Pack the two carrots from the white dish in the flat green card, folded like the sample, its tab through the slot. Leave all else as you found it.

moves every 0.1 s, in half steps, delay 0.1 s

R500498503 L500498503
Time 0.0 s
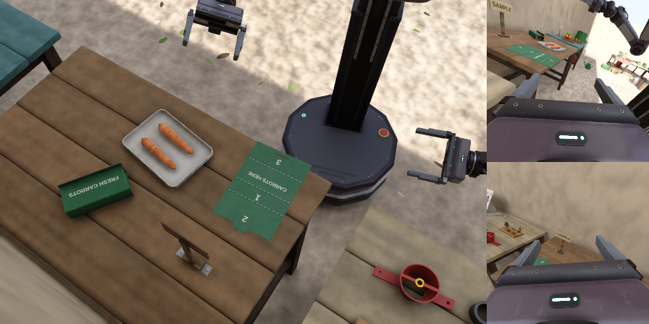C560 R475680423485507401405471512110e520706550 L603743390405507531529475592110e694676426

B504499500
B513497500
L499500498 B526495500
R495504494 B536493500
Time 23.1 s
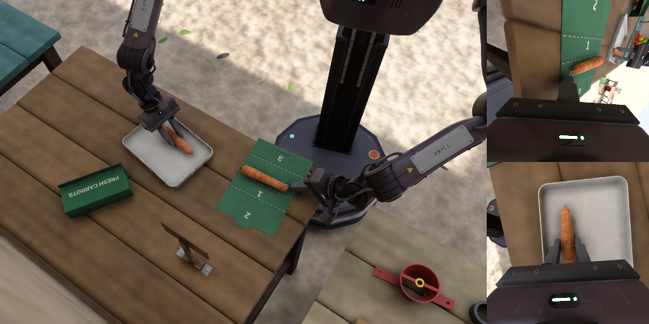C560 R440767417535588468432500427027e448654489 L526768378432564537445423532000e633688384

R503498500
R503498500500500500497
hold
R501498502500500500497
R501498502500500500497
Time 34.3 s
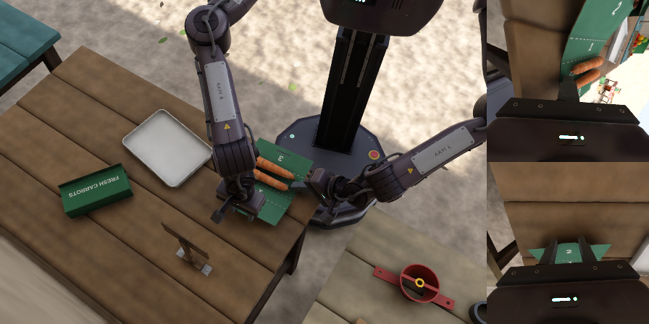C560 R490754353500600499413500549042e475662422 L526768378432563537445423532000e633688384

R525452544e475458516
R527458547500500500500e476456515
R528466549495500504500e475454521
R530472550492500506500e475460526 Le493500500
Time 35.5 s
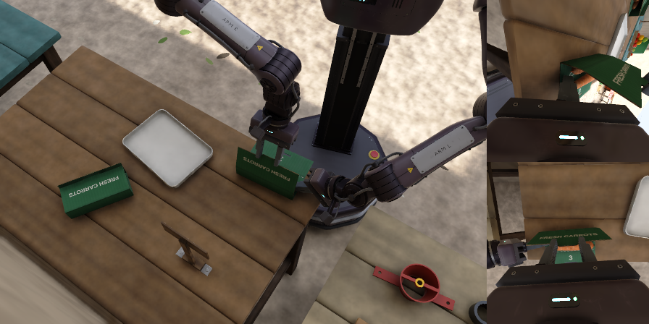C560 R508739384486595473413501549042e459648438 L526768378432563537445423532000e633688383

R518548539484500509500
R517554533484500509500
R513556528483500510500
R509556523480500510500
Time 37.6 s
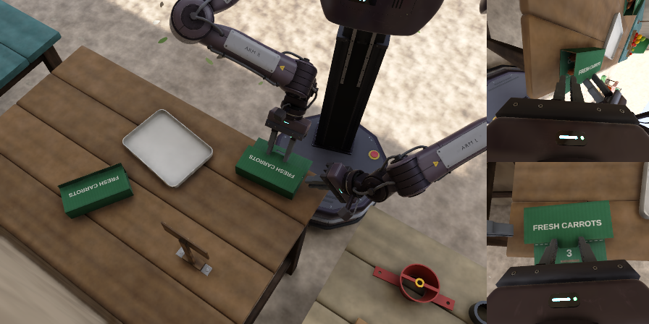C560 R514759396472582450412500548041e465664433 L535758376433564537444424532016e644683382

hold
hold
hold
L500498503
L491500512
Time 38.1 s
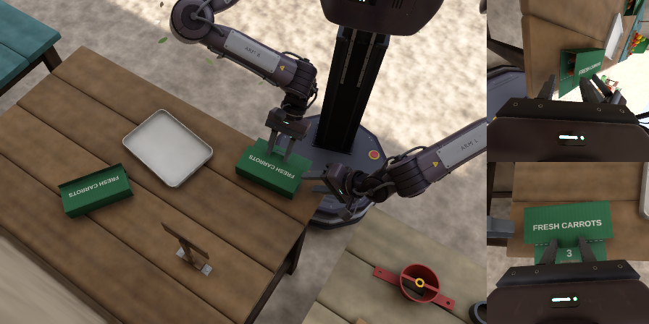C560 R514759396472582450412500548041e465665433 L535758376433564537444424532047e644683382

L480504520
L465508530
L456512535
L462516533
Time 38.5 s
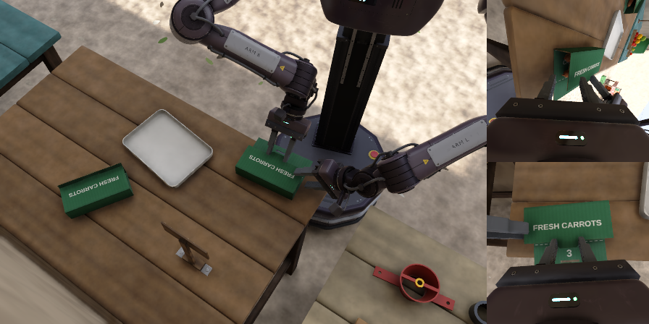C560 R514759396472582450412500548041e465665433 L529759381433564537444423532047e641685383

L475518523500498500500
L488516511
R501500502500500500510 L496512505
hold
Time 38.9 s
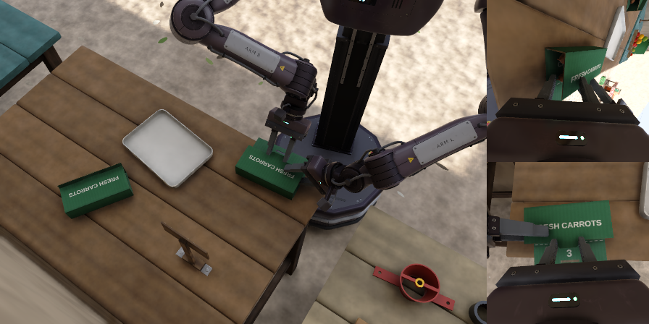C560 R514759396472582450412500548041e466665433 L524763385433564537444423531046e636688384

hold
hold
hold
hold
R509498513502500499503
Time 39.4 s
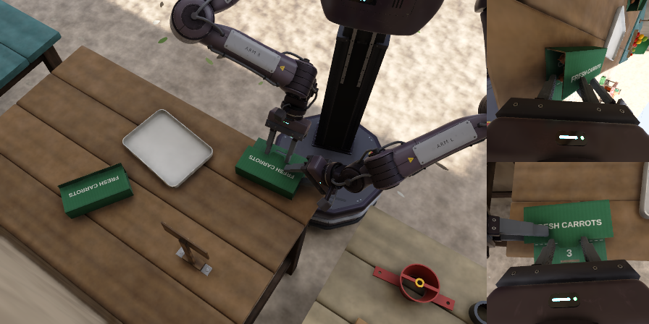C560 R514759396472582450412500548051e466665433 L524763385433564537444423531046e636688384

R517500530505500496514
R529502553508500494500
R538506569511500494507e522538489
R537528564511500494500e528532484
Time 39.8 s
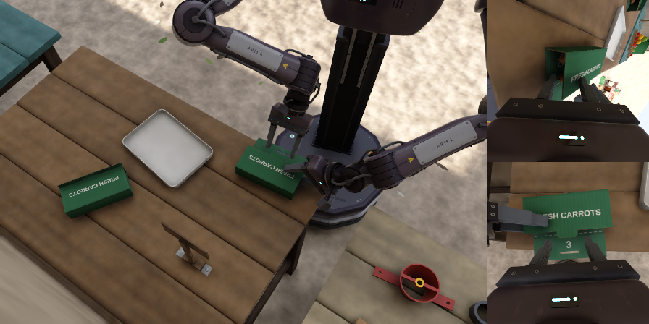C560 R518759403474584453412500548065e466668433 L524763385433564537444423531046e636688384

R530550550509500496500e518524491
R515562527e512512493
R500560503502500499500
R492532486
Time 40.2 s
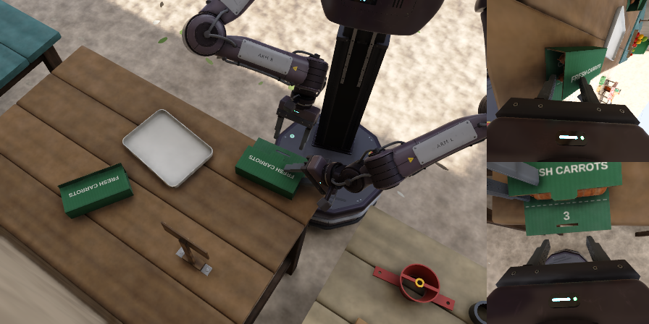C560 R524769413477588458412500548073e471675431 L524763385433564537444423531046e636688384

R490496480
R491474484
R493462490
R492456486
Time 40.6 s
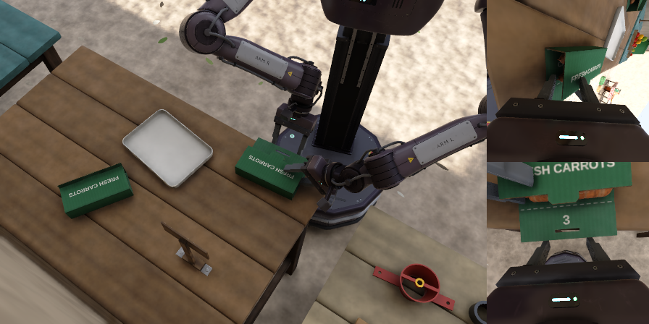C560 R522771410477588459412500548073e470671430 L524763385433564537444423531046e636688384

R489454478
R486458471 L502508503
R483466467
R483478470
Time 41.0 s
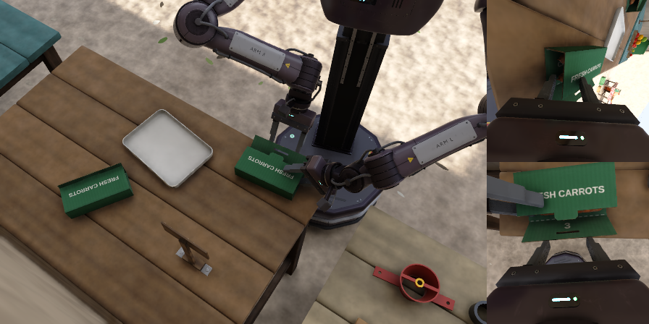C560 R520762406478588459412500548072e467666432 L524763384432564536444423531046e636688384

R487486475
R489492481
R490496483
R491498484 L502512503
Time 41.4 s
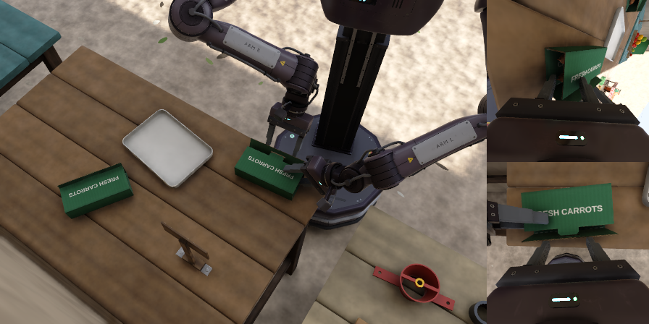C560 R517759401478588459412500548073e465662433 L524763384432564536444423531046e636688384

R492498486 L502514503
R493498488
R492498489
hold
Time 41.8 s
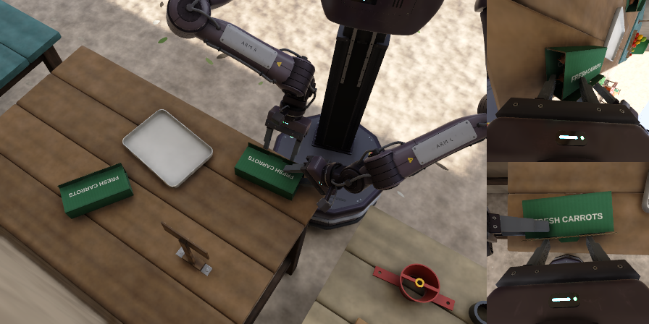C560 R516758398478588459412500548073e464661434 L524763384432564536444423531046e636688384

L504514505
R498500497
hold
R499498498
R503496508
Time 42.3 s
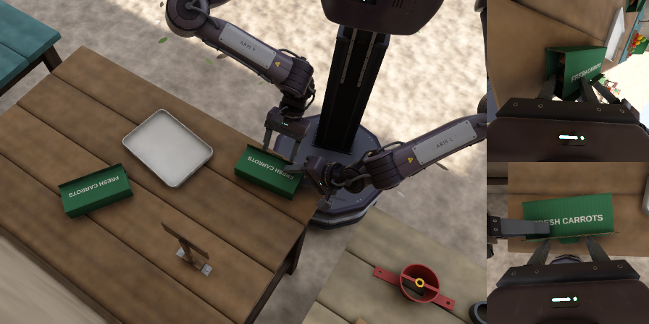C560 R515758397478588459412500548073e463661434 L524763384432564536444423531046e636688384

R507496517
R513496525
R513494525
R509496516e507500490
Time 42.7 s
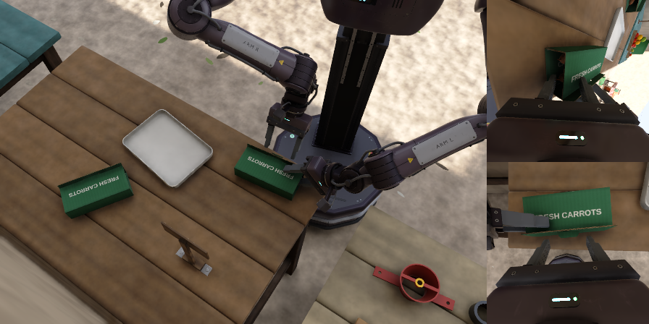C560 R517757401478588459412500548073e464662433 L524763384432564536444423531046e636688384

hold
hold
hold
hold
R498494504 L502504503
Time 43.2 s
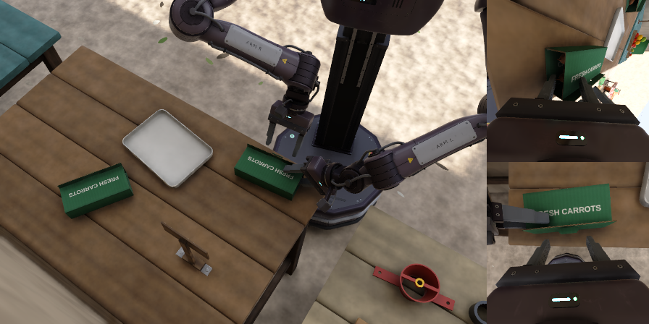C560 R518757402478588459412500548073e465662432 L524763384432564536444423531046e636688384

R495486506 L506494501
R490472510 L523486491
R488458514500500500508 L542480479
R481446519e481460519 L554472472
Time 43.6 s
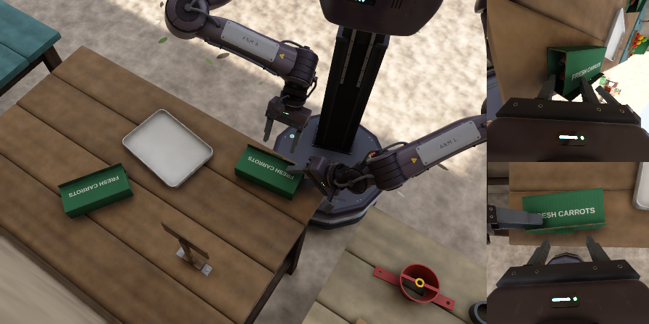C560 R516753403478588459412500548073e464661434 L527761383433565536443424531047e638687384

R472440523500500500524e476442525 L560464471500500500511
R462440523e468442544 L562444469e547466493
R458444521501502502534 L556426471501502502540
R464454519 L547422476500502500540
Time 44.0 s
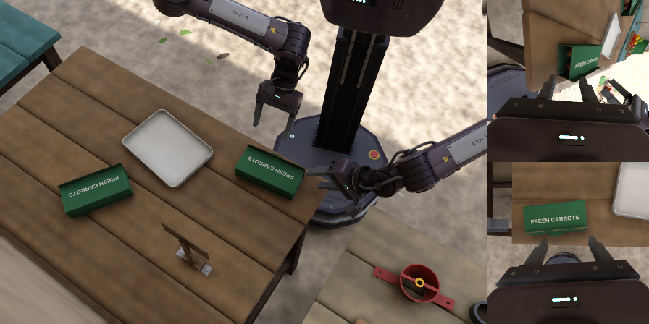C560 R509740407478588459412500548088e457650441 L540751375433564536444423531047e649682382

R472464516500500500515 L541432482502500499540
R480474510 L529448486500500500540
R488484507e486506535 L517468493500500500528
Re493512518 L508486497
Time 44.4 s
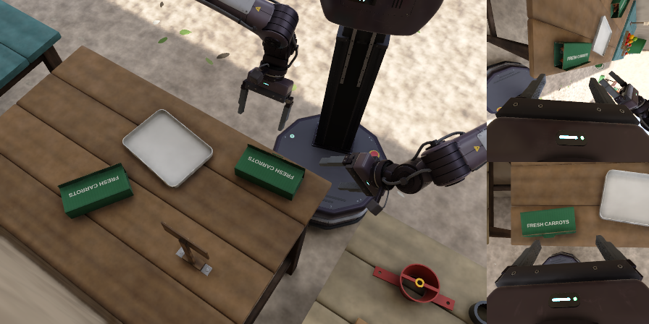C560 R503733410478588459413501548110e451645454 L547738372433565536444424531094e658674382

R498498501
R500498500498500501500 L501498502
hold
hold
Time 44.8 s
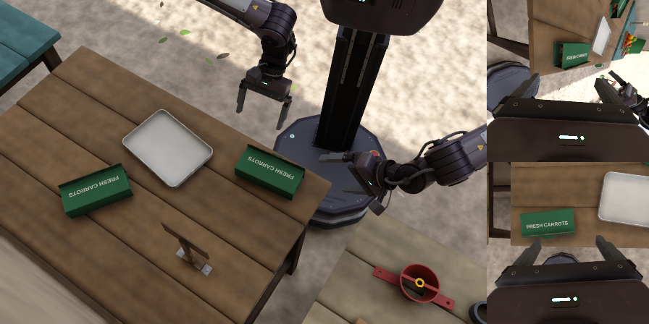C560 R502732410477588459413500548110e450646456 L548737371433565537443424531110e659673382

hold
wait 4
L501500504
hold
hold
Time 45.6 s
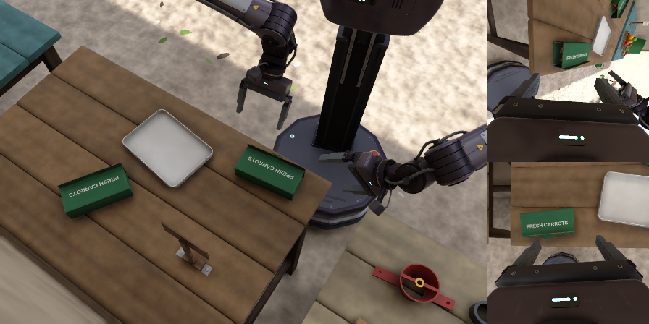C560 R502732410477588459413500548110e450646456 L548737371433564537443424531110e659673382

hold
hold
hold
hold
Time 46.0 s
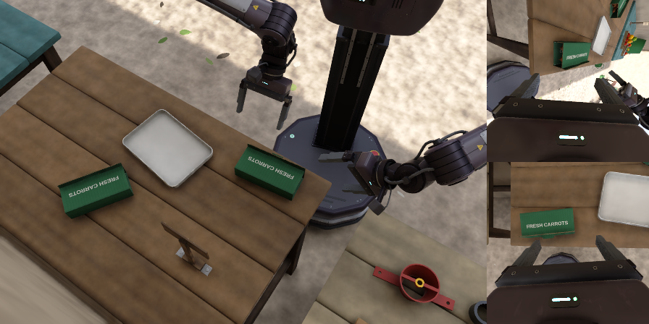C560 R502732410477588459413500548110e450646456 L548737371433564537443424531110e659673382

hold
hold
hold
hold
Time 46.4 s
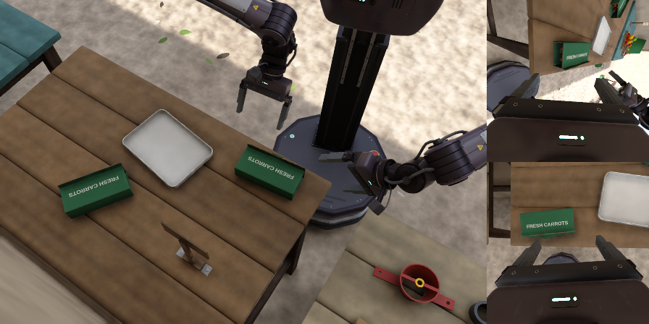C560 R502732410477588459413500548110e450646456 L548737371433564537443424531110e659673382

done
